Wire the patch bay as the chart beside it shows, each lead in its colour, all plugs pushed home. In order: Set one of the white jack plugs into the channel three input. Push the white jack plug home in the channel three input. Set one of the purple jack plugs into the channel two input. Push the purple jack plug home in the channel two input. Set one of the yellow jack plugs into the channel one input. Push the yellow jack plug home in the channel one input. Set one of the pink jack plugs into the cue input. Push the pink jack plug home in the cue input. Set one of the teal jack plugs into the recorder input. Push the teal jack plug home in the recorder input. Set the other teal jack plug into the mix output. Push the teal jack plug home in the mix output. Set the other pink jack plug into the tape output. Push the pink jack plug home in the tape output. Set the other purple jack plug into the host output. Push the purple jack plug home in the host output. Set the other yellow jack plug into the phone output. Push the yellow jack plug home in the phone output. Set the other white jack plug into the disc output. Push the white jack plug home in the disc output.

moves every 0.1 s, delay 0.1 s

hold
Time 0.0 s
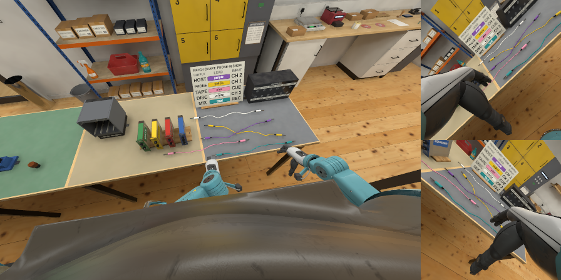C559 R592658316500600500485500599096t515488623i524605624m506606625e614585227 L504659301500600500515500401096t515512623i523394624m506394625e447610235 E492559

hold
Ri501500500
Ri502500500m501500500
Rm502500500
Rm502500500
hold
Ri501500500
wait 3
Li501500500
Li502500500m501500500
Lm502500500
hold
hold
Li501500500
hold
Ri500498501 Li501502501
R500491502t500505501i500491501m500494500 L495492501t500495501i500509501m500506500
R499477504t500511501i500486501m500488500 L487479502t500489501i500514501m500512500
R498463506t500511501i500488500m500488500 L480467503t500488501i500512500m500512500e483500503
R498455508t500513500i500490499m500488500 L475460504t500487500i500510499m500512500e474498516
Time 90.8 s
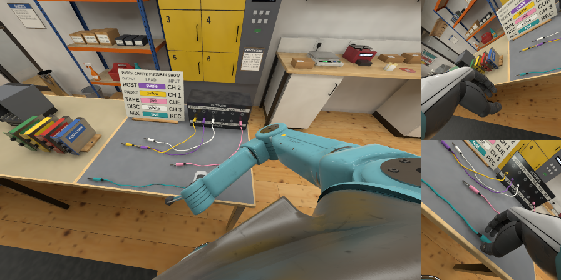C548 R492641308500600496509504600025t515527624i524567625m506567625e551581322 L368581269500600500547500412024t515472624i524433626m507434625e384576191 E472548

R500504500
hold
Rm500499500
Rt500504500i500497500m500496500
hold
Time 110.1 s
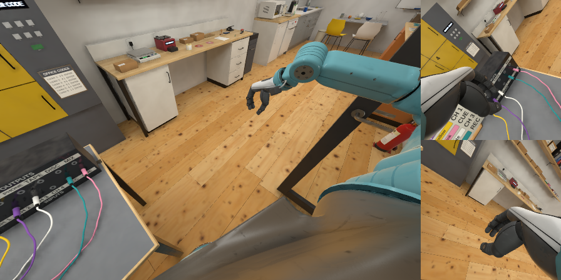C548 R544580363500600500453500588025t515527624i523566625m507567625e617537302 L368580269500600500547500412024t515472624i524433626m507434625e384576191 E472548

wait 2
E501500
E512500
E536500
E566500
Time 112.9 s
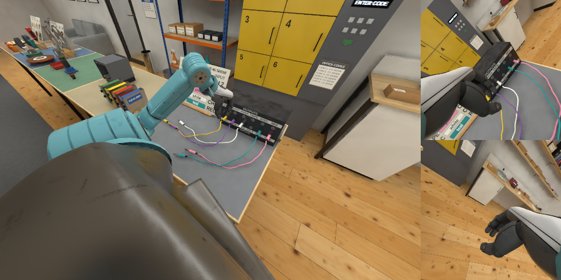C548 R639580205500600500581500558025t515527624i523566625m507567625e587537125 L511590365500600500426500432024t515472624i524433626m507434625e437584332 E555548

L456538489499481501500
L455539489499480501500
L456539489499480502500
L457539489499481502500
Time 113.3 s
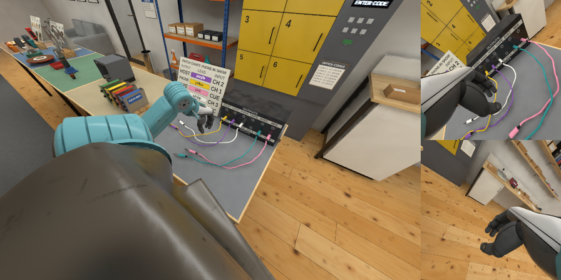C548 R639580205500600500581500558025t515527624i523566625m507567625e587537125 L493606360500600498447498415024t515472624i524433626m507434625e426594310 E555548

L459537489499483501500
L463535490500486501500
L469532492500489501500
L475529493500491500500
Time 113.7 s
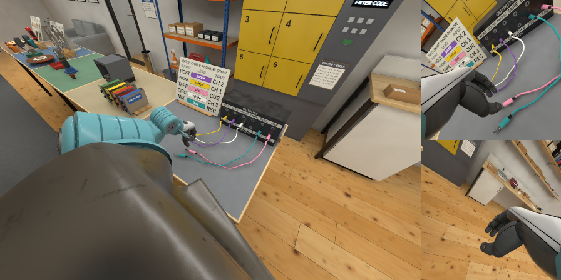C548 R639580205500600500581500558025t515527624i523566625m507567625e587537125 L475622356499600497470497405024t515472624i524433626m507434625e420597285 E555548

L481524495500495500500
L487520496
L493512498
hold
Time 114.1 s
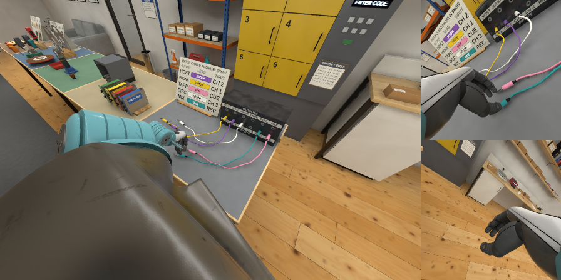C548 R639580205500600500581500558025t515527624i523566625m507567625e587537125 L467633353499600496478496402024t515472624i524433626m507434625e419596273 E555548

hold
hold
L501509500
L502517500500499500500
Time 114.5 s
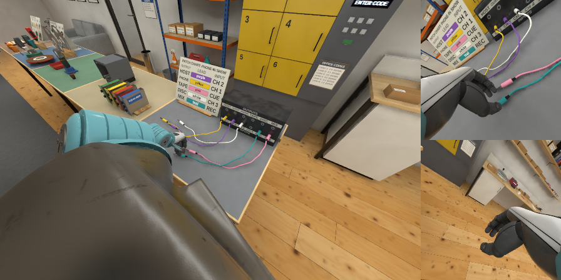C548 R639580205500600500581500558025t515527624i523566625m507567625e587537125 L466634353499600497478496402024t515472624i524433626m507434625e419596273 E555548

L502518500
L501514500e499499500
L500508500
hold
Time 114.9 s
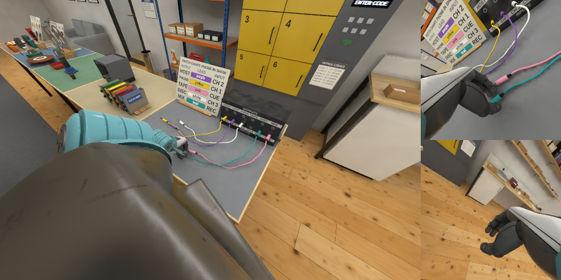C548 R639581205500600500581500558025t515527624i523566625m507567625e587537125 L466641353499600496479496402024t515472624i524433626m507434625e420597271 E555548

hold
hold
L500501500
L499503500
L499504500
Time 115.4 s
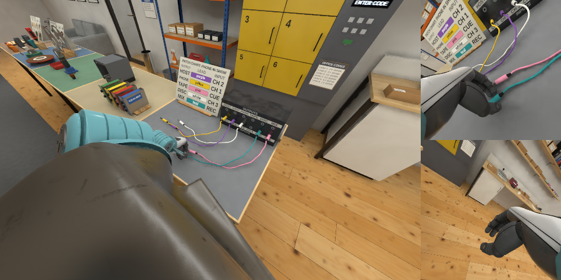C548 R639580205500600500581500558025t515527624i523566625m507567625e587537125 L466641353499600496479496402024t515472624i524433626m507434625e420597271 E555548

L500504500
L500504500
L500500500
hold
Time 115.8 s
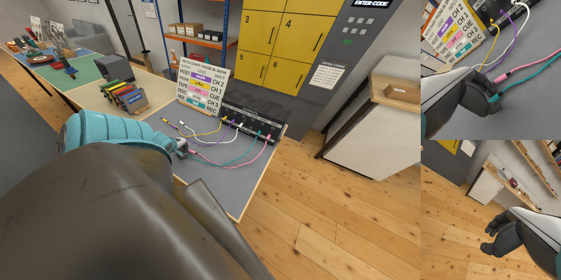C548 R639580205500600500581500558025t515527624i523566625m507567625e587537125 L466642353499600497479497402023t515472624i524434625m507434625e420597271 E555548

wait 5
L499501500
L499501500499500501500t500497500i500504500m500503500
Lt500495500i500506500m500505500
hold
